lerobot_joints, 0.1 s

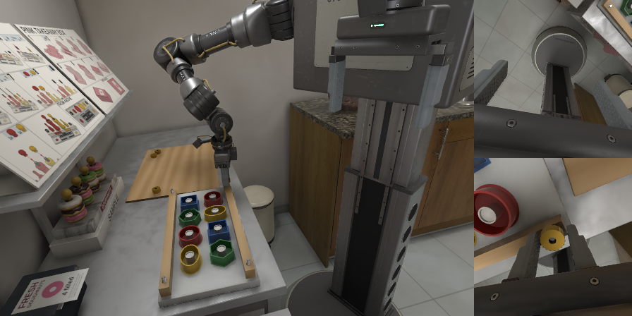R joints 73 54 -122 131 -59 -36 18, 283 -335 65, 0 0 -100, -63 -78 0, 36. L joints 139 17 -115 143 -48 22 -146, 321 138 396, 0 0 -100, 0 -100 0, 110. Torso joints 895. Base. Camera 681 302 506, -52 -73 -44, -79 61 -8
{"right_j1.pos": 72.8, "right_j2.pos": 54.3, "right_j3.pos": -121.5, "right_j4.pos": 130.6, "right_j5.pos": -58.6, "right_j6.pos": -36.1, "right_j7.pos": 17.7, "right_grip.pos": 33, "left_j1.pos": 139.0, "left_j2.pos": 17.0, "left_j3.pos": -115.2, "left_j4.pos": 143.5, "left_j5.pos": -47.6, "left_j6.pos": 21.5, "left_j7.pos": -145.9, "left_grip.pos": 100, "t1.pos": 894.5, "forward.pos": 0.0, "left.pos": 0.0, "turn_left.pos": 0.0}

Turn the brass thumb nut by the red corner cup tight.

{"right_j1.pos": 72.3, "right_j2.pos": 54.5, "right_j3.pos": -120.8, "right_j4.pos": 130.6, "right_j5.pos": -59.0, "right_j6.pos": -36.1, "right_j7.pos": -13.5, "right_grip.pos": 33, "left_j1.pos": 139.0, "left_j2.pos": 17.0, "left_j3.pos": -115.2, "left_j4.pos": 143.5, "left_j5.pos": -47.6, "left_j6.pos": 21.6, "left_j7.pos": -145.9, "left_grip.pos": 100, "t1.pos": 894.5, "forward.pos": 0.0, "left.pos": 0.0, "turn_left.pos": 0.0}
